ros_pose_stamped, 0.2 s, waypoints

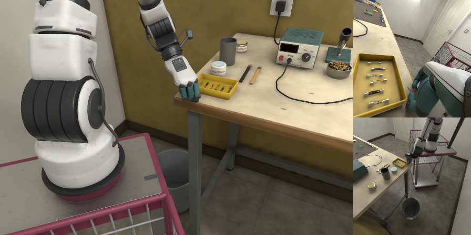R 487 -425 856, -1 -16 -99, -100 -8 2, 5, tips 17 33 106, 18 62 108, 6 43 74, -10 40 66. Camera -194 -189 1320, 78 -21 -60, -29 -96 -4
pose: {position: {x: 0.4873, y: -0.4248, z: 0.8558}, orientation: {x: 0.733, y: -0.676, z: 0.051, w: 0.061}}
gripper: {position: 0.0046}
thumb: {thumb_x: 0.0173, thumb_y: 0.0329, thumb_z: 0.1062}
index: {index_x: 0.0180, index_y: 0.0617, index_z: 0.1082}
middle: {middle_x: 0.0064, middle_y: 0.0433, middle_z: 0.0738}
ring: {ring_x: -0.0101, ring_y: 0.0398, ring_z: 0.0658}

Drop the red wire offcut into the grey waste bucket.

pose: {position: {x: 0.4872, y: -0.4249, z: 0.8539}, orientation: {x: 0.733, y: -0.676, z: 0.051, w: 0.061}}
gripper: {position: 0.0009}
thumb: {thumb_x: 0.0173, thumb_y: 0.0371, thumb_z: 0.1070}
index: {index_x: 0.0180, index_y: 0.0567, index_z: 0.1081}
middle: {middle_x: 0.0064, middle_y: 0.0434, middle_z: 0.0741}
ring: {ring_x: -0.0102, ring_y: 0.0401, ring_z: 0.0657}
